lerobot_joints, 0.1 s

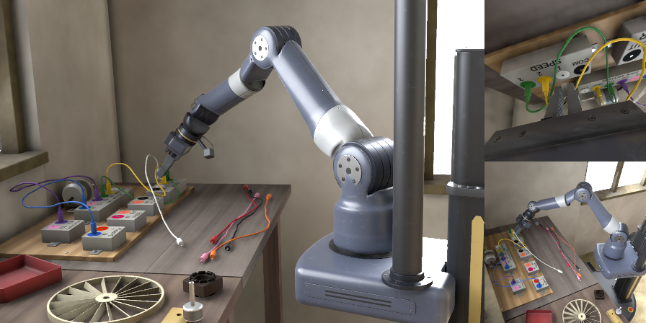R joints 22 53 61 37 41 -63, 716 -176 86, 59 18 -79, -30 95 0, 10. Torso joints 428. Base. Camera -314 1203 458, 48 -86 -20, -88 -48 -4
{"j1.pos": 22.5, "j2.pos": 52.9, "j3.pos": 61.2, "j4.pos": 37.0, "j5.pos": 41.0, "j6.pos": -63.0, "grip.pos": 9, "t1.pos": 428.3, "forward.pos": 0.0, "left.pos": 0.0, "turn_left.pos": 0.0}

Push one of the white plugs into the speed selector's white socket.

{"j1.pos": 22.4, "j2.pos": 53.4, "j3.pos": 61.3, "j4.pos": 37.3, "j5.pos": 40.5, "j6.pos": -63.5, "grip.pos": 0, "t1.pos": 428.3, "forward.pos": -0.1, "left.pos": 0.0, "turn_left.pos": 0.0}
